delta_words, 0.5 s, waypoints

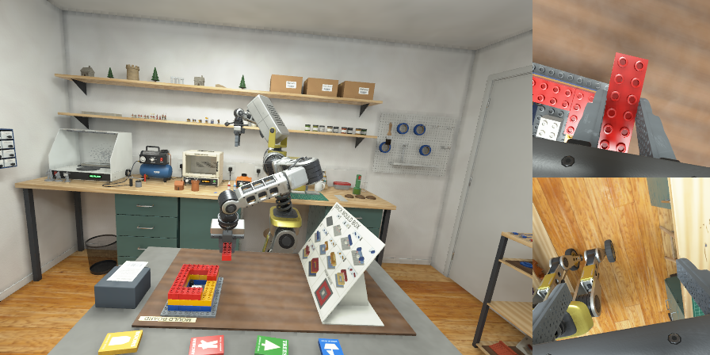R -192 96 1676, 0 100 0, -1 0 100, 110. L -110 420 806, -4 94 34, 99 0 12, 30. Base. Camera 1379, 1 18 98, 100 -7 0

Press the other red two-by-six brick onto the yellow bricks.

R right 0 L left 34 down 19 near 113 cw 3 close 10
